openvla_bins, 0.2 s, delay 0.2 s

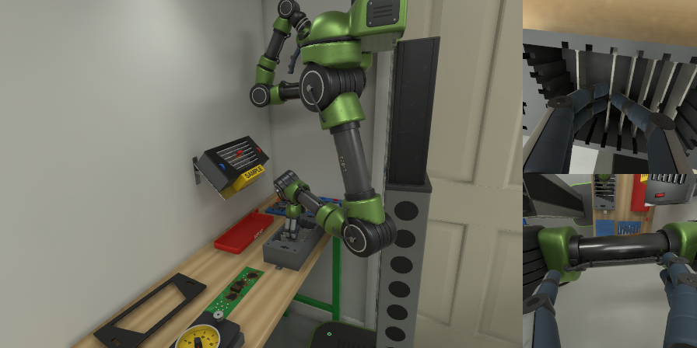R 190 -428 1145, 8 95 31, -92 -5 40, 126, tips 0 -75 146, 12 74 147, -12 74 147. L 125 240 1084, 0 98 20, 50 -18 85, 3, tips 0 10 145, 12 -10 147, -12 -10 146. Base. Camera 1471, -7 -95 -31

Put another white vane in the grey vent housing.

128 128 128 128 128 128 255 128 128 128 128 128 128 128 128 128 128 112 125 134 129 124 14 128 128 128 128 128 128 128 129 128 128 128 128
